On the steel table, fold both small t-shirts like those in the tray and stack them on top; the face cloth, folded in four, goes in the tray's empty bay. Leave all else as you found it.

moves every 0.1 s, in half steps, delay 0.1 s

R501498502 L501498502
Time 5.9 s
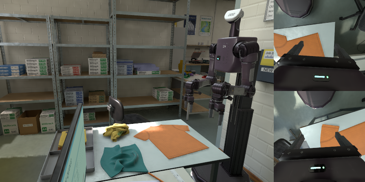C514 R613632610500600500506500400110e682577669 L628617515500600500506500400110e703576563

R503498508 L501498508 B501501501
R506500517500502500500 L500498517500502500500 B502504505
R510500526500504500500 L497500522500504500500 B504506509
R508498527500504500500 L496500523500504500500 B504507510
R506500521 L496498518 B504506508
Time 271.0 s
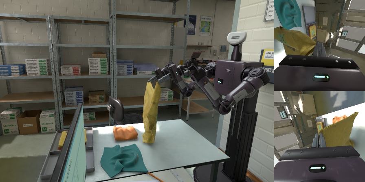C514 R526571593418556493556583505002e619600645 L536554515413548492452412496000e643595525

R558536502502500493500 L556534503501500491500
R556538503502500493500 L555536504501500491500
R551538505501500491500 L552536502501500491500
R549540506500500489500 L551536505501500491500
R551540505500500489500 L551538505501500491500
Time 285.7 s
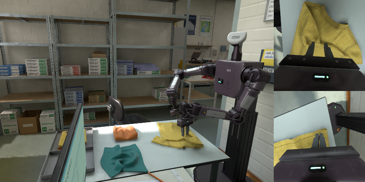C514 R599665615534594500594466499002e605563672 L591656541506600502415506448032e678617533

L506514500498484507500
L502522499499488504500
L502526499498492505500
L502524499499496503500
L502518499
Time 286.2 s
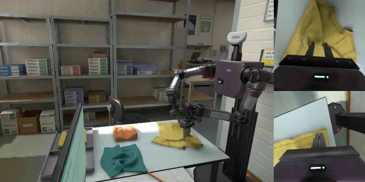C514 R599665615534594500594466499002e605563672 L592661541500600500422500437032e682618532

L502514499
L504512499
L502506499
L502502499
hold
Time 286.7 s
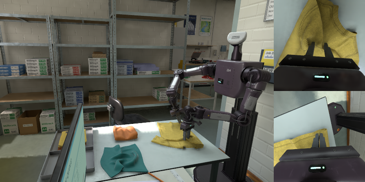C514 R599665615534594500594466499002e605563672 L592665541500600500423500437032e682618532

L502500499
L501500497
hold
hold
hold
L502498499500500500497
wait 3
L502500499500500500497
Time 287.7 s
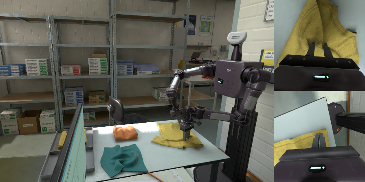C514 R599665615534594500594466499002e605563672 L592665541500600500423500437029e682618532

hold
L502498499500500500497
hold
L504498499500500500497
hold
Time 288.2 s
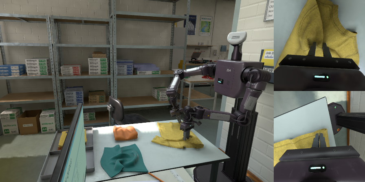C514 R599665615534594500594466499002e605563672 L592665541500600500423500437020e682618532

L502500499501500502497
hold
L502498499500500500497
hold
L502498499500500500497
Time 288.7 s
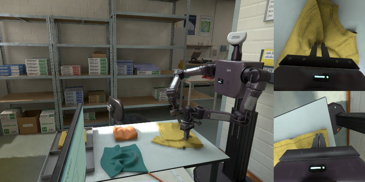C514 R599665615534594500594466499002e605563672 L592665541500600500423500437014e682618532

hold
L504500499500500500497
hold
L502498499500500500497
hold
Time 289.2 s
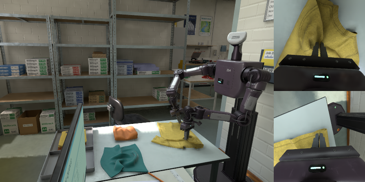C514 R599665615534594500594466499002e605563672 L592665541500600500423500437003e682618532

hold
L502500499
hold
L502498499500500500507
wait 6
L503496497
L503490497
L503482497501498502500
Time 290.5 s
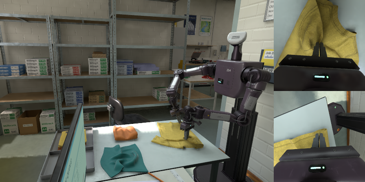C514 R599665615534594500594466499002e605563672 L592664541500600500423500437003e682618532

L504476494
L505468492500496500500
L504460492
L501456491500496500500e485496488
L500456489500494500500
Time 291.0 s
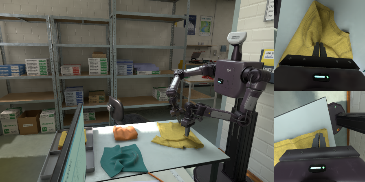C514 R599665615534594500594466499002e605563672 L593656539499600500424500435003e682618531

L496458489
L491460488500496500500
L488474490501494497500
L482492492503494497500
L476512494505492496500
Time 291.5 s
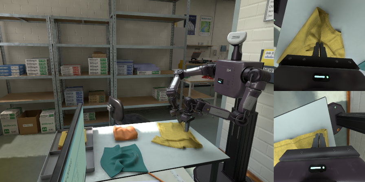C514 R599665615534594500594466499002e605563672 L589647536501600501428502431003e676616530

L473526495505492496500
L475534496506492494500
L478534497507492495500
L480536499505494496500
L485538499505496496500
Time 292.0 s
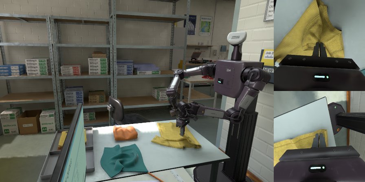C514 R599665615534594500594466499002e605563672 L582655536506600506433509426003e669614533

L490534497506498498500
L493528498504498499500
L497518499502498499500
L500510500502498499500
hold
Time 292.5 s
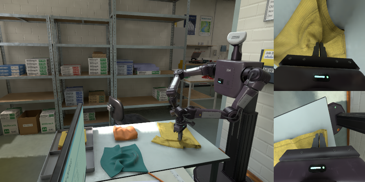C514 R599665615534594500594466499002e605563672 L580663536509599510435514425003e665612535

hold
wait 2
R502496499501500502500 L501500497500500500523
R502494499e497490497
R502490499499500504500e496484499 L502498499
R501486497500498506500e496482501
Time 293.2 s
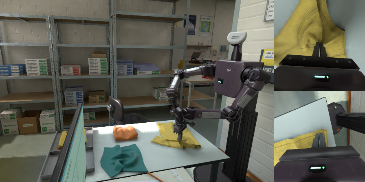C514 R599665616534594500594466499002e605562672 L579664536509599510435514425003e665612535

R500486500500498506500e499488504 L504496499
R500486500500500506500e499490504
R500486500500500506500
R499486498500498506500 L502496499
R499488498500498506500
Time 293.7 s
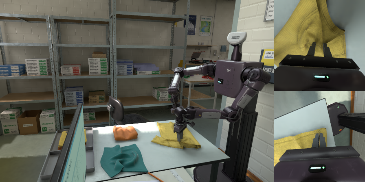C514 R599661615527596500596473500002e605558675 L580663536509599510436514425026e665612535

R499488498 L502496499
R497488499501498502500 L504494499
R496488499500496500500 L502492499
R493488498499496496500 L502492499
R490490497501498496500e489488483 L502490499
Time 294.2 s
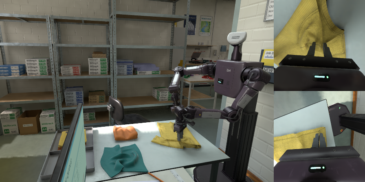C514 R597658615525597501597475502002e605557675 L579662536509599510436514425026e665612535

R490494497501498496500e489486481 L504490499500504500500
R490498497501496496500e487488477 L503486497499510503500
R491502499501498496500e491496480 L501480497497514503500
R489504500501500496500 L502476499497518503500
R491508499502498493500 L502472499498520505500
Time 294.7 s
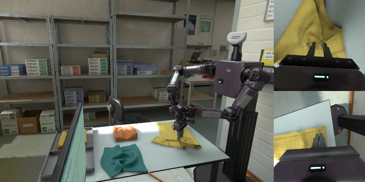C514 R594658615529596501596471504002e602554671 L579659536508599509431512429026e665612534

R493508498502498493500 L503472497498520505500
R493508498500498494500 L501472496498522505500
R493510498500498494500 L501472497496522506500
R495510498501498496500 L497474499495526508500
R497510499501500497500 L492476496495530510500
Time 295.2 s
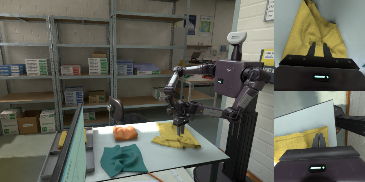C514 R591661615536593502593464506002e600556665 L579650535504600503416505446026e667613533

R497510499501498497500 L487478494496532512500
R496510499501498496500 L483478493494534513500
R497508499 L481480494493532511500
R497508499501500497500 L479480495495528510500
R500508500 L485486495497522510500
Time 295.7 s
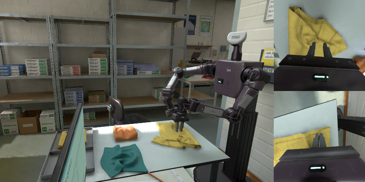C514 R590664615539592503592461506002e599558662 L575645534494600499404494472026e666612532

R502504499499498498500 L492492496498514507500
L497496499499506503500
hold
hold
hold
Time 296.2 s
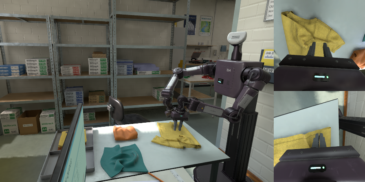C514 R589665615540592503591460507002e599559661 L572643534489599498402489484026e666612532

R502500499500500500530 L504498499500500500507
hold
hold
hold
hold
R502498499
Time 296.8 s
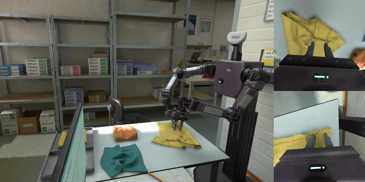C514 R589665615540591503591460507032e599559660 L572643534490599498402489484033e666612532

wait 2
R502496499
hold
R502494499 L500500500
R502490499e495488491 L497500499501504502500
R499484498e495480491 L494500500501506502500
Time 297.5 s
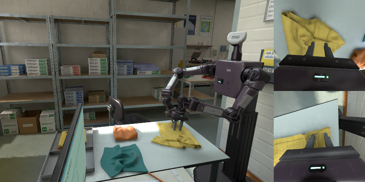C514 R589664615540591503591460507032e599559661 L572643534490599498402489484033e665612532

R495476498e495482493 L490500502501508502500
R491474499501500502500e499482498 L485500501501510502500
R487474498500502506500 L482500502499510503500
R483476500500502511500 L477502502499512503500
R475476501499502515500 L474506503501514502500
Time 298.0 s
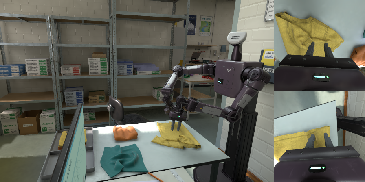C514 R587659615538592503592462507032e599553661 L568644534488599499401488492033e663611532

R467478501498500518500 L471506502501516502500
R461480499499500520500 L471506502501516502500
R459486498499502520500 L470506500501514504500
R454492497498502518500 L471506502499514504500
R450498497500502517500 L474506503499516504500
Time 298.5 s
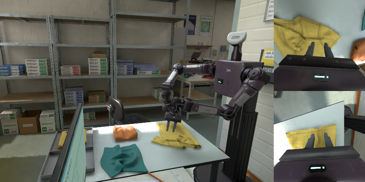C514 R575653615521598501598479506032e600549666 L558646535486599501401486508033e655606533

R445500494500504519500 L475506503501516504500
R438500493499504520500 L477506502501514504500
R433502492498502518500 L479504501501514504500
R440504494499502515500 L483504500501512502500
R456502495500502513500 L487502500499510503500
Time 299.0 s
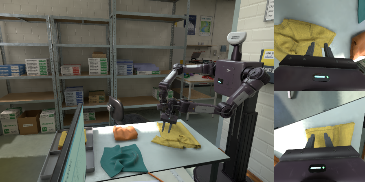C514 R560654614506600500600494503032e599549663 L552648536484599504404483520033e651603532

R473500497 L494500500
L502500499501502502500
R502498499499500503500 L504498499
hold
hold
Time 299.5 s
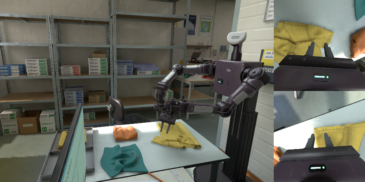C514 R553655613500600500600500502032e598550661 L549649537483598504405482525033e649601532

R503498497 L503498497
R502498493 L504498492 B500500498
R503498490502498499500 L507498489500498500500 B500500496
R503498486 L510500486500496500500 B501500493
R501498480500496500500 L512500481500496500500 B501500491
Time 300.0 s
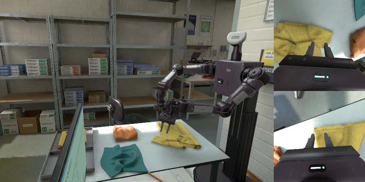C514 R553655613500600500600500502032e598550661 L549649536483598504405482525033e649602532

R500498477 L513498476500496500500 B501500489
R501498474500494500500 L514496474500496500500 B500500488
R502498470500494500500 L516498469500494500500 B501499486
R502498465500494500500 L519498465500492500500 B501499484
R500498464501492502500 L519498463500492500500 B501500482
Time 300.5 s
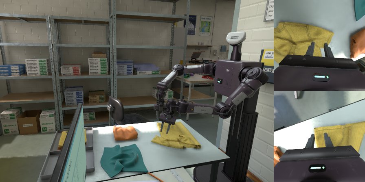C514 R553655613500600500600500502032e599551660 L550649536483598504405482525033e649604532

R499498462501492502500 L520500461500494500500 B501500481
R501498457500492500500 L523498458500492500500 B501500480
R501498455500492500500 L524498455500492500500 B501500479
R501498455500492500500 L523500453500492500500 B502500478
R501498455500492500500 L522498454500490500500 B502499477
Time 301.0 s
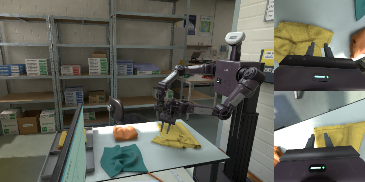C514 R553655613500600501600500502032e603552657 L550649536483598505405482525033e649608534

R498498454500490500500 L523500453500490500500 B501499477
R498498454498490501500 L525498453500492500500 B501500477
R502498452499492503500 L525498453500492500500 B502500477
R501498451501492502500e495500446 L523498453500490500500 B502500477
R498498454500490500500 L522500454499490498500 B501499477
